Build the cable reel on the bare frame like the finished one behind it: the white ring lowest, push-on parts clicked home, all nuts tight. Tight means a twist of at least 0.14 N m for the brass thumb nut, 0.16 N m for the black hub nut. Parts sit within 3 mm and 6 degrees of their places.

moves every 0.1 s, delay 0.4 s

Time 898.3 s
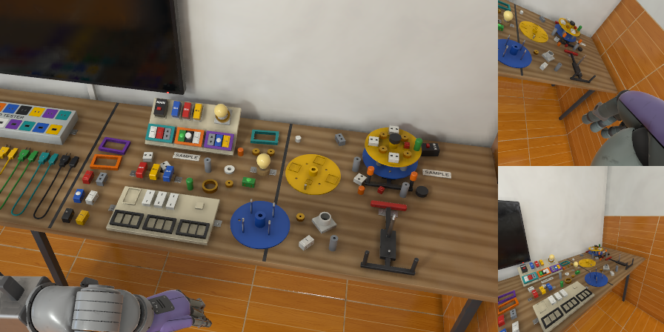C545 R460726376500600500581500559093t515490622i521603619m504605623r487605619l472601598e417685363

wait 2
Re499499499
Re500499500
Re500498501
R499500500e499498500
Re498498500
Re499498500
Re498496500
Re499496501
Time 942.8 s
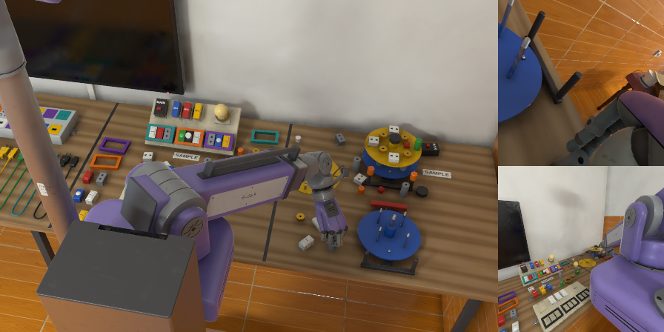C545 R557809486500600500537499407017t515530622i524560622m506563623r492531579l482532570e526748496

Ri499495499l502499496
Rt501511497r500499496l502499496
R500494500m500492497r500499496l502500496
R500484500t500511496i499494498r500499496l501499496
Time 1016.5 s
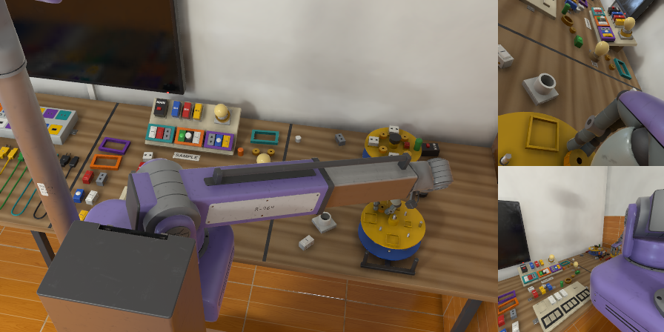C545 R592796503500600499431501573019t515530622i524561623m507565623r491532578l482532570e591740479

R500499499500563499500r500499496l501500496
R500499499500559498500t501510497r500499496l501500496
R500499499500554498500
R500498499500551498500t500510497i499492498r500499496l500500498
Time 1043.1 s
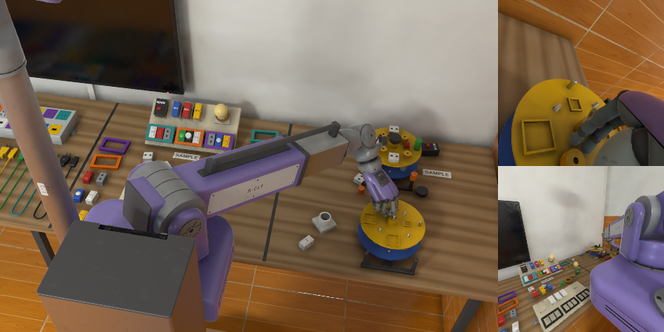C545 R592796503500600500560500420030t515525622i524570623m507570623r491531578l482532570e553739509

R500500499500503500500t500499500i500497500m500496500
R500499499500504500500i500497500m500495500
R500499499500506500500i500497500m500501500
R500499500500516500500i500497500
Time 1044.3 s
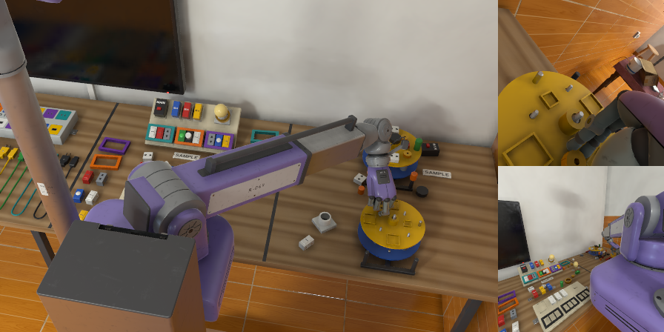C545 R592796503501600501505501400019t515528622i524561622m506564623r491531579l482532570e567740516

R498499500500523501500t509533482i497484494m499479489r500499496l501499496
Rt510537480i497483494m499477488r500499496l501499496
Rt511537479i497484494r500499496l501500497
Rm497476487r500499496
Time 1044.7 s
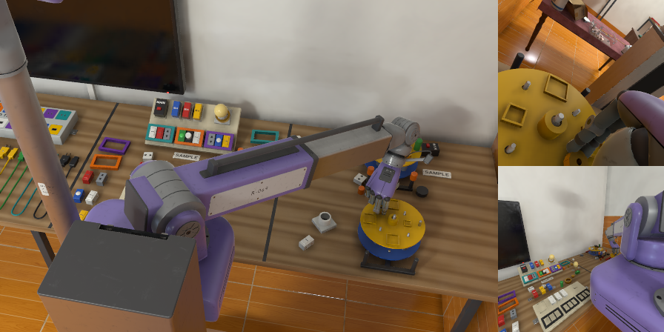C545 R593796503501600500442501419014t512532621i524558622m506564623r491530575l483531566e584740515

Rt510529486i498489496m501482492
R497498501t503511497i500496499m502493498r500500501l500500501
Rt499500500i501500500m501501500
Rt499500500i500501500m500501500
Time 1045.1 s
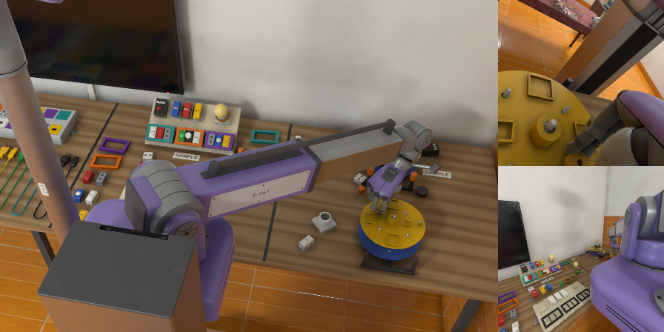C545 R593796503500600500427500432013t511532621i523557622m506564623r492529571l484530561e589740512

Rt500500499m500501499
Rt500500499i499500500m500501499
Rt500498499i499502500m500503499
R499499500t501495500i499508501m500506500r500501502l500500503
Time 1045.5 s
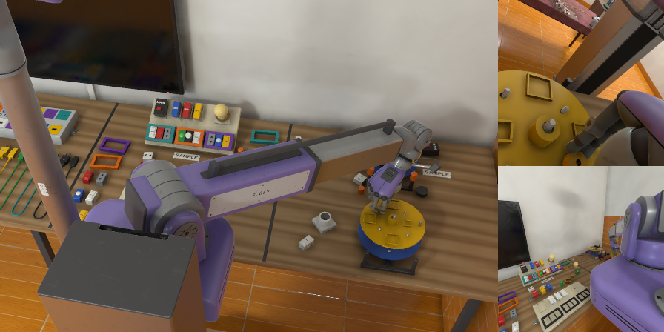C545 R592796503500600500427500432016t511530621i524558622m505564623r492528570l483530560e589740512

Rt503494500i499513500m501506500r500501503l500500504
Rt503497501i499512500r500501503l499501507
Rt503500501i500505500m500500501r500501503l499501505
Ri501499500r500501503
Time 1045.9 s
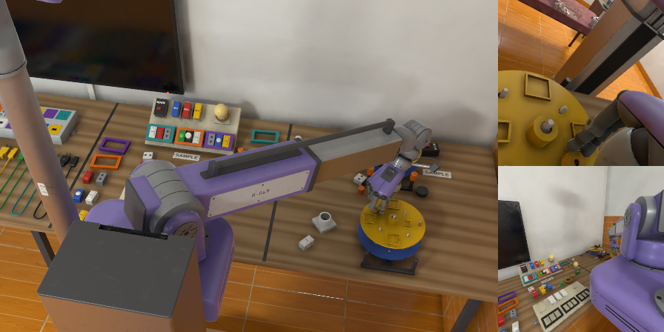C545 R592796503500600500427500432021t511528621i524561623m506567622r492529570l483530560e589740513

R498494500500497500500t501498500i501501500m500502500r500501503l500501503
R494485502500491500500
R482481506500488500500l500502503
R464486513500489500500l500501502
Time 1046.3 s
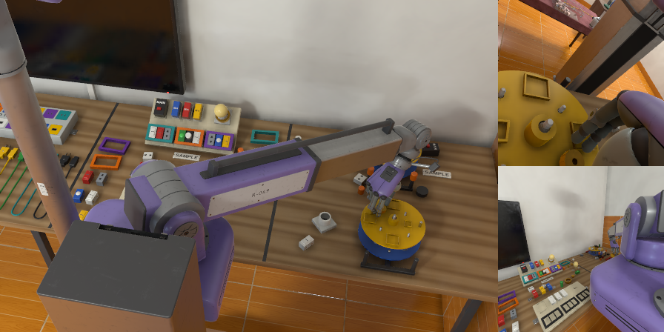C545 R592796503500600500427500432033t514524622i523573623m506572623r492530575l482530567e589740513

R449494519500488500500
R440498522500483500500
R436499524500478500500
R433499524500475500500
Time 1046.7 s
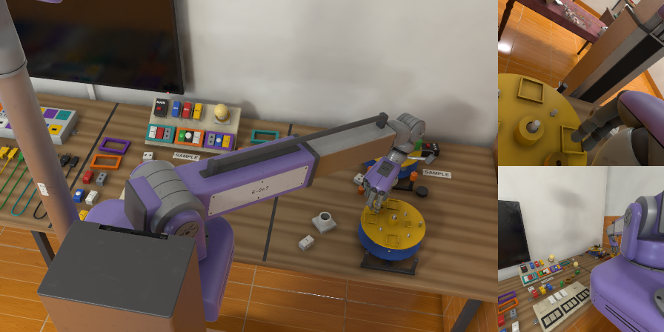C545 R590792504500600500433500426037t515522622i524573623m506574623r492531578l482531569e584736514

R434499524500475500500
R434499524500475501500
R435500524500476501500
R436500524501476501500
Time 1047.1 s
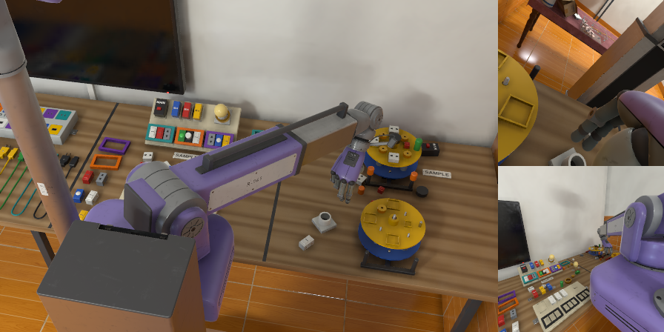C545 R569790513500600500451500413037t515522622i524574623m506574623r492531578l482532570e560735523

R435500524501476501500
R434499524500476501500
R435499524500476501500
R435499524500476501500
